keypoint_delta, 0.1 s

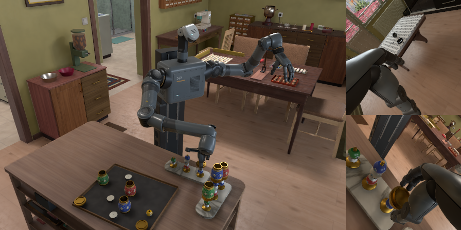R 168 918 1128, 0 100 1, 15 -1 99, 59, tips 17 9 124, 27 84 125, 6 84 125, -13 40 66. L 653 575 1534, 0 100 0, -49 0 87, 96, tips 17 13 122, 29 -106 123, 6 -107 125, -18 -107 121. Camera 1020, 1 49 87, 100 -2 0

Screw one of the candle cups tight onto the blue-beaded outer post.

R501500501499500494495500503t500500500i500500500m500500500r500500500 L499500500
